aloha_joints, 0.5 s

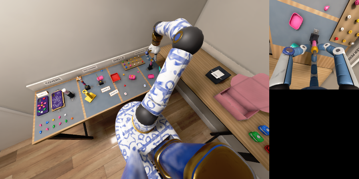R joints 73 37 44 88 -27 65 -4, 426 -350 961, 1 0 -100, 94 -34 1, 28, tips 0 -22 146, 19 11 146, -19 11 146. Torso joints 504. Base. Camera -5 115 1511, 41 -27 -87, -55 -84 0
[1.283, 0.651, 0.765, 1.537, -0.474, 1.138, -0.071, 0.19, 0.000, -0.022, 0.146, 0.019, 0.011, 0.146, -0.019, 0.011, 0.146, 0.504, 0.000, 0.000, 0.000]

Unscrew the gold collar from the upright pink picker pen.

[1.122, 0.585, 0.517, 1.527, -0.311, 1.108, 0.986, 0.20, 0.000, -0.021, 0.146, 0.019, 0.011, 0.146, -0.018, 0.010, 0.147, 0.503, 0.000, 0.000, 0.000]
